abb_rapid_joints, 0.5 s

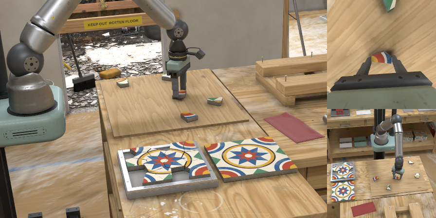R joints -23 39 -18 102 17 42 29, 554 84 33, -1 0 -100, -56 -83 0, 61. Torso joints 536. Base. Camera 200 -1729 723, 15 91 -38, 98 -18 -5
MoveAbsJ [-23.1,38.6,-18.4,102.4,17.4,42.1,29.3], vmax, fine, tool0;
g_MoveTo 60.7;
Set_torso [536.2];
Set_base [0.0,0.0,0.0];

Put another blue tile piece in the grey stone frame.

MoveAbsJ [-22.7,36.1,-19.0,103.4,16.4,43.5,28.5], vmax, fine, tool0;
g_MoveTo 49.4;
Set_base [0.0,-0.1,0.0];
